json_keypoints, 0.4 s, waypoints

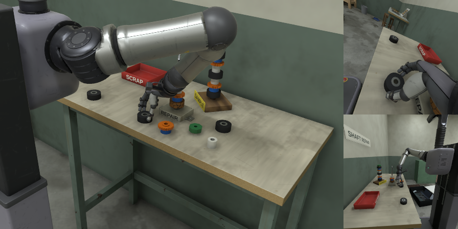R 355 -78 824, -30 17 -94, 50 87 0, 52, tips 13 5 105, 20 70 105, 5 70 105, -8 36 47. Base. Camera -429 -761 1396, 70 52 -48, 61 -79 4
{"arm": {"points": [390.6, -98.4, 937.1, 337.0, -109.5, 824.4, 372.8, -46.7, 824.4], "thumb": [12.6, 5.0, 104.7], "index": [20.3, 70.1, 105.1], "middle": [5.2, 69.8, 105.2], "ring": [-8.4, 35.6, 47.3]}, "base": [0.0, 0.0, 0.000]}

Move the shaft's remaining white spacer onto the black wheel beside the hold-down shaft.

{"arm": {"points": [395.3, -101.5, 1105.2, 339.7, -116.0, 992.5, 379.3, -46.3, 992.5], "thumb": [12.6, 2.7, 104.6], "index": [20.2, 75.1, 105.0], "middle": [5.2, 75.7, 105.1], "ring": [-8.4, 33.6, 54.6]}, "base": [-0.1, 0.2, 0.000]}
